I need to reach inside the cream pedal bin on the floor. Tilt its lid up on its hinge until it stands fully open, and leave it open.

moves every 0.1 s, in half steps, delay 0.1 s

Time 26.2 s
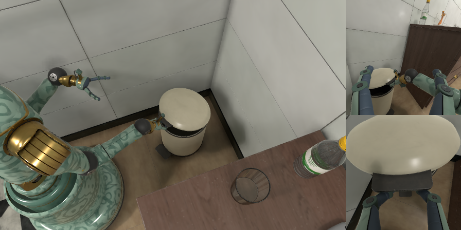C566 R483778367546579541567500426013t500487596i500512597e415736310 L429715373597507475476487404083t500550596i500451597e341737349

R538406535506500494500
R544412541504500495500
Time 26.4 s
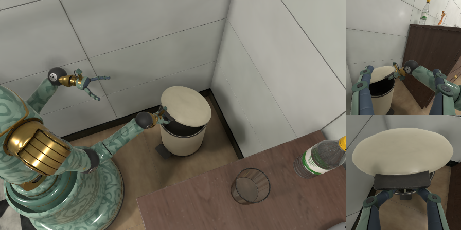C566 R487767370548577543567500426013t500487596i500512597e418735313 L429715373597507475476487404083t500550596i500451597e341737349

R550416547504500495500
R555422551505500497500i500501499
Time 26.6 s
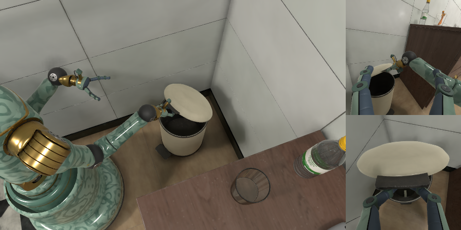C566 R492758375549575544567500426013t500487596i500512597e424732318 L429715373597507475477487404083t500550596i500451597e341737349

R560430555507500496500
R564440557506500494500
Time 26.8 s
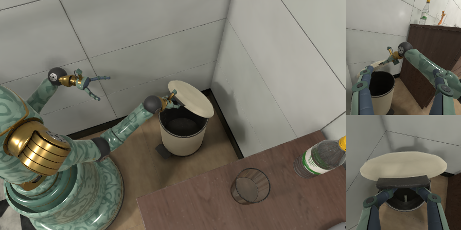C566 R499750381550574545567500426014t500487596i500512597e430729324 L429715373597507475477487404083t500550596i500451597e341737348

R564450557504500495500
R554462549502500496500
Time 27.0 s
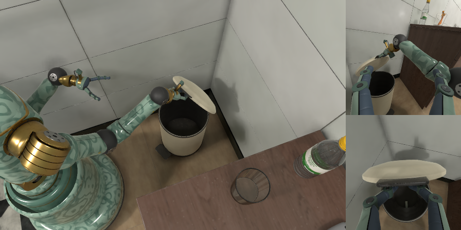C566 R508743389552572547567500426014t500487596i500512596e437723330 L429715373597507475477487404083t500550596i500451597e341737348

R543472539502500496500i500500501
R531482528
